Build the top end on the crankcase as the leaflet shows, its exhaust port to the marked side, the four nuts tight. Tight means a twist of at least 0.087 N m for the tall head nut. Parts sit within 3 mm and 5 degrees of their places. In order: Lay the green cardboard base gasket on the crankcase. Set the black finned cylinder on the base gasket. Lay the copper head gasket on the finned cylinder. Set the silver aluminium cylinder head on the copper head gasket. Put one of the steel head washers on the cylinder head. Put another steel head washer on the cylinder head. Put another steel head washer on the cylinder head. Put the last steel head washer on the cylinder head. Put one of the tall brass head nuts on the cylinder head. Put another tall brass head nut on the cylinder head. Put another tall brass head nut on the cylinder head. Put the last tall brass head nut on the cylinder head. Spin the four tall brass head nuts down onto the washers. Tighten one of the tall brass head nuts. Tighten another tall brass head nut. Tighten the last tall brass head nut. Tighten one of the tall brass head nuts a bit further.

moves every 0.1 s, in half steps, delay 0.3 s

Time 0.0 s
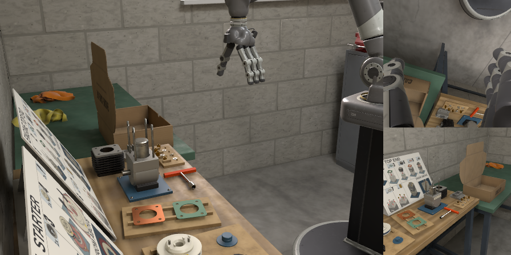C519 R539576632500600500565500424152t500408676i530590678m500590678r470590678e635482636

hold
B503500498
B511500494
B523500487
B534499481
B543499475
R499500502 B550499472
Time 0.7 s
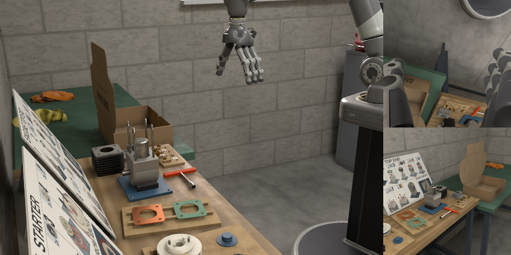C519 R536575631500600500564500423152t500408676i530590678m500590678r470590678e631481633

B557498468
B561498465
B564498465
B564498465
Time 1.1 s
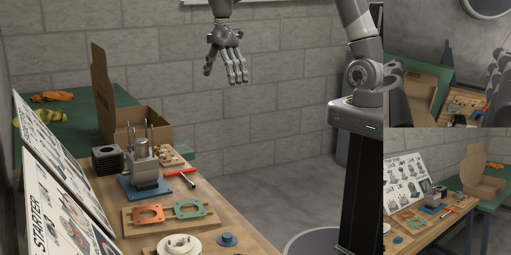C519 R520575630500600500556500417152t500408676i530590678m500590678r470590678e615481623

B563498465
B558498467
R502500501 B552498470
B545499476
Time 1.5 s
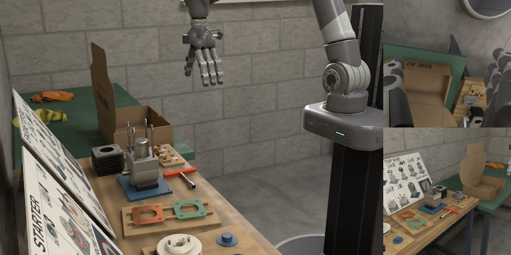C519 R502576630500600500548500412152t500408676i530590678m500590678r470590678e599482615

B536499482
B526499485
R502498501 B515500492
hold
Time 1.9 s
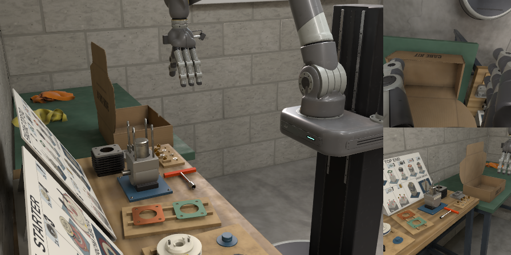C519 R484576631500600500540500408152t500408676i530590678m500590678r470590678e577482607

hold
R502500501
hold
hold
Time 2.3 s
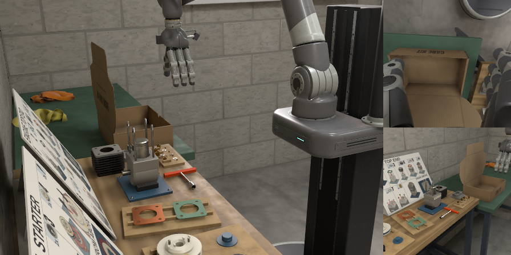C519 R482576631500600500539500408152t500408676i530590678m500590678r470590678e574482606

hold
R502498488t500502500i500498500m500498500r500498500
R503496471t500511500i500489500m500489500r500489500
R504496447500502500500t500512500i500488500m500488500r500488500
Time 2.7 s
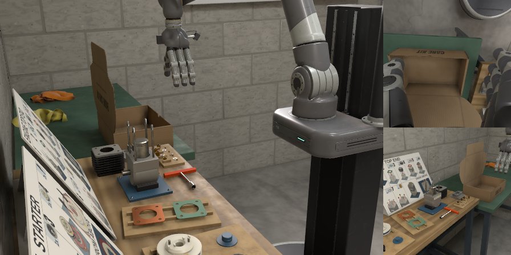C519 R482576631500600500539500408152t500408676i530590678m500590678r470590678e574482606

R505496424t500510499i500490499m500490499r500490499
R506500401500502500500t500508499i500490499m500490499r500490499
R508502389500504500500t500507500i500489500m500489500r500489500
R508506387498504499500t500506500i500488500m500488500r500488500
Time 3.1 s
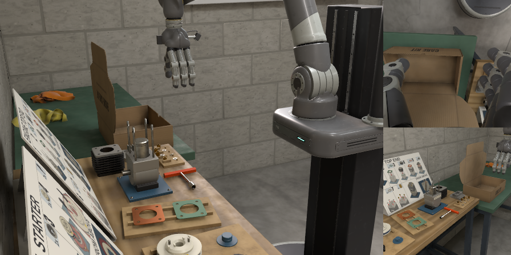C519 R482575620500600500538500407134t500420676i530577678m500577678r470577678e575479599

R508508387498504499500t500507500i500488500m500488500r500488500
R508510387t500508499i500489500m500489500r500489500
R509510385498502499500t500508499i500495500m500495500r500495500
R509510385498504499500t500509500i500496500m500496500r500496500
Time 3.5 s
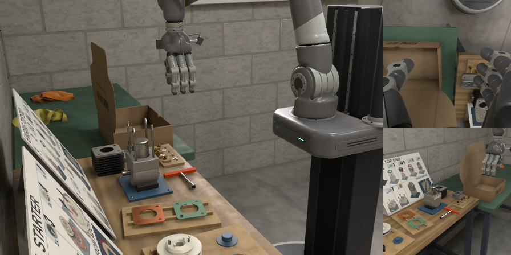C519 R484576598500600500535500406116t500426676i530565678m500565678r470565678e577477590

R508512389t500510500e497500491
R508514387498502499500t500501500i500497500m500497500r500497500e489502501
R508514389497504501500t500509500i500493500m500493500r500493500e480504502
R506514387497504501500t500504500i500499500m500499500r500499500
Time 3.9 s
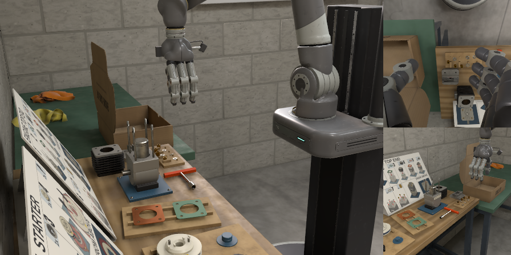C519 R486579569500600500532500405096t500437676i530557678m500557678r470557678e578476582

R509514385t500509500i500497500m500497500r500497500
R506516387498502499500t500501500i500503500m500503500r500503500
R506516387498504499500
R508516387t500498500
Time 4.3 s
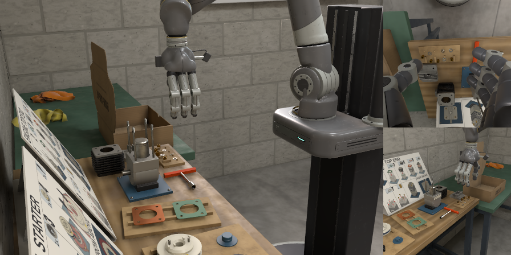C519 R488582544500600500530500405087t500443676i530553678m500553678r470553678e571477583

R508516387497502501500
R508518389497504501500
R508520389
R508522389497502501500
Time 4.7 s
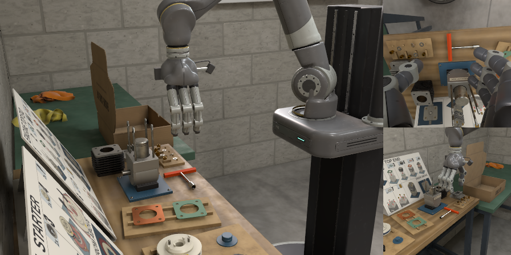C519 R490586519501600500527499404089t500443676i530555678m500555678r470555678e557481581

R508522389497504501500
R506522389e442538446
R505524390497502501500e445542441
R506530393497504501500e454544433
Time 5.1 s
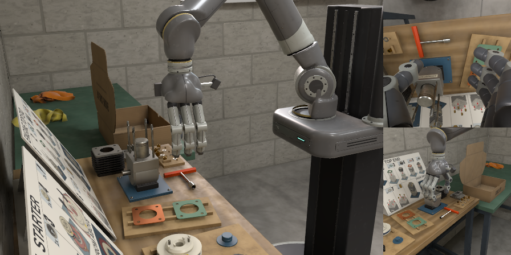C519 R491590497501600499525499403089t500443676i530555678m500555678r470555678e546486574

R506534395497504501500
R506536408497502501500
R503534425497502501500
R500526452
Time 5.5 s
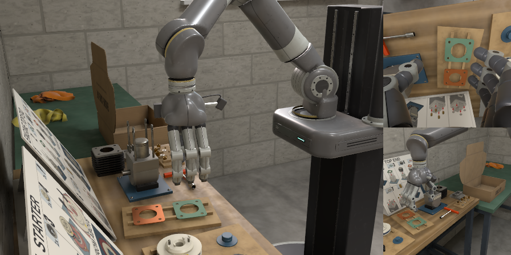C519 R493598469501600499521499402089t500443676i530555678m500555678r470555678e532499555

R500520475
R499510491
hold
hold
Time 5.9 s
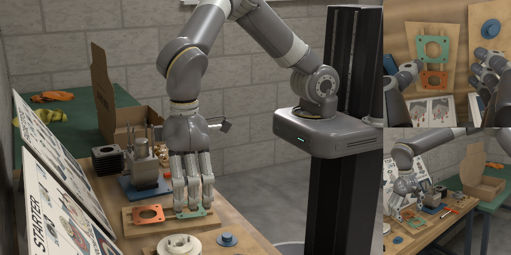C519 R494604457501600499520499402089t500443676i530555678m500555678r470555678e528505545

hold
Rt500488500i500489500m500489500r500489500
Ri500488501m500488501r500488501
Rt500489500i500489501m500489501r500489501
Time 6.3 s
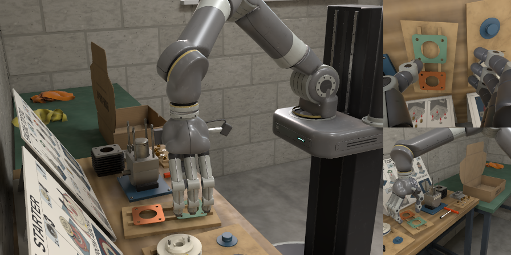C519 R494604456500600498521498402089t500443676i530555678m500555678r470555678e528505545

Rt500491500i500490501m500490501r500490501
Rt500492500i500489500m500489500r500489500
Rt500493500i500489500m500489500r500489500
Rt500493500i500489500m500489500r500489500
